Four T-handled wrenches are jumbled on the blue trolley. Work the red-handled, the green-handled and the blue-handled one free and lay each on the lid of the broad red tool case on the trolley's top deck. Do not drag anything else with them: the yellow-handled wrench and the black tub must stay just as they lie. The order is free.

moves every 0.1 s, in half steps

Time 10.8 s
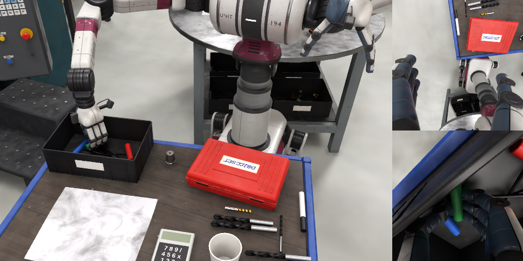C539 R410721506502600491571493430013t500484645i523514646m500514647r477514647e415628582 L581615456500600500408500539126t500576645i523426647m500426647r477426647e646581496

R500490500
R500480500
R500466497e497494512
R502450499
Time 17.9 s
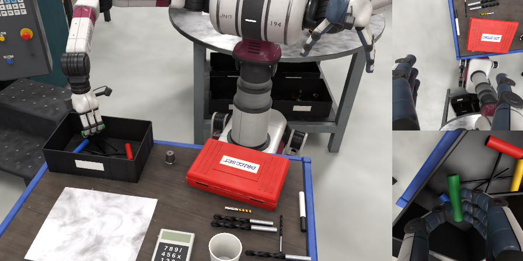C539 R410705506503600492559492420013t500483645i523513647m500514646r477515646e415622585 L581615456500600500408500539126t500576645i523426647m500426647r477426647e646581496

R500430500
R500442500
R502464499
hold
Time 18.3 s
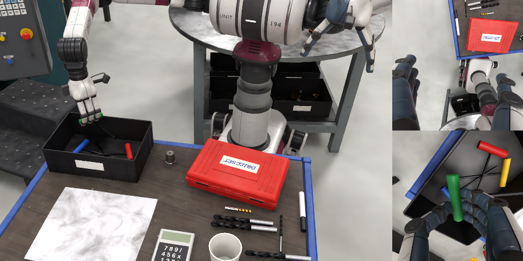C539 R410695506503600492559492420013t500483645i523513647m500514646r477515646e415618587 L581615456500600500408500539126t500576645i523426647m500426647r477426647e646581496

hold
hold
hold
R529490495500498500500
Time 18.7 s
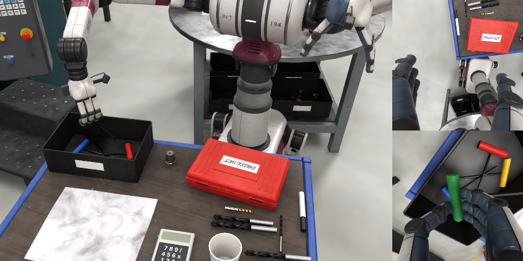C539 R410695506503600492559492420013t500483645i523513647m500514646r477515646e415618587 L581615456500600500408500539126t500576645i523426647m500426647r477426647e645582496

R560480489501494502500
R583482483502490503500
R596490480504488502500e511484466
R604494480504486502500e514488456
